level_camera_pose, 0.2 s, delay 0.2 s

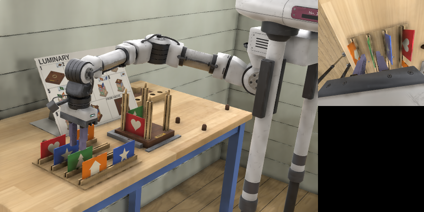R -202 566 1221, -1 100 -1, -79 0 61, 30. Base. Camera 1509, 2 33 94, 100 -7 0
R449642555499600499421500561030 B500500500

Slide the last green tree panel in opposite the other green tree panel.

R450649555
